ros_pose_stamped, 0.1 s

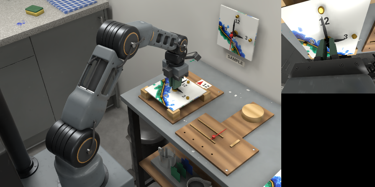R 578 118 929, 1 0 -100, -5 -100 0, 11. Camera -171 -634 1747, 47 62 -63, 76 -64 -6
pose: {position: {x: 0.5778, y: 0.1178, z: 0.9293}, orientation: {x: 1.000, y: -0.023, z: 0.003, w: 0.001}}
gripper: {position: 0.0108}

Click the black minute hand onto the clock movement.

pose: {position: {x: 0.5778, y: 0.1178, z: 0.9222}, orientation: {x: 1.000, y: -0.023, z: 0.003, w: 0.001}}
gripper: {position: 0.0000}
